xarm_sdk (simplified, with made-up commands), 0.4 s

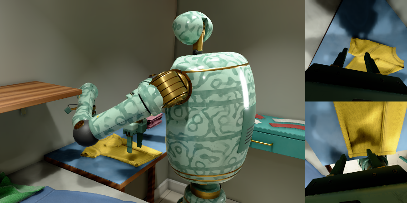R 292 109 73, 1 0 -100, 0 -100 0, 60. L 502 171 81, 1 0 -100, 42 -91 0, 50. Base. Camera -346 1035 566, 50 -83 -25, -85 -52 4
right.set_servo_cartesian([292.4, 108.6, 72.6, -179.8, -0.4, 0.2])
right.set_gripper_position(467)
left.set_servo_cartesian([502.3, 170.7, 81.4, 179.8, -0.3, 25.1])
left.set_gripper_position(388)
base.move(0.0, 0.0, 0.0)

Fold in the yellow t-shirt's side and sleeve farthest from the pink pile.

right.set_servo_cartesian([285.0, 116.6, 65.1, -179.9, -0.4, -0.8])
right.set_gripper_position(328)
left.set_servo_cartesian([499.6, 170.6, 70.9, 179.8, -0.2, 24.1])
left.set_gripper_position(296)
